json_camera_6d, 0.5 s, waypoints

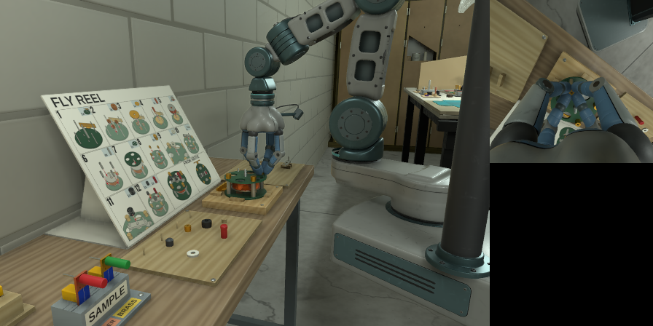R 43 11 935, 0 97 25, -50 22 -84, 8, tips 0 -13 157, 13 0 157, 0 14 157, -13 0 157. Base. Camera 317, -1 -97 -25
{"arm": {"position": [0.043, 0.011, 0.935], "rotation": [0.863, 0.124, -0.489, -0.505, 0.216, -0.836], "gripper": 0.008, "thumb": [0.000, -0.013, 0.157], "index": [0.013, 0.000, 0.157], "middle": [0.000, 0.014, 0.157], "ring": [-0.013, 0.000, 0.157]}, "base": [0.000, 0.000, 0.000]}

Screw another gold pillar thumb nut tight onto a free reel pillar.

{"arm": {"position": [0.043, 0.014, 0.935], "rotation": [0.831, 0.135, -0.539, -0.556, 0.209, -0.805], "gripper": 0.000, "thumb": [0.000, 0.010, 0.141], "index": [-0.020, 0.000, 0.132], "middle": [0.000, -0.019, 0.133], "ring": [0.020, 0.000, 0.133]}, "base": [0.000, 0.000, 0.000]}
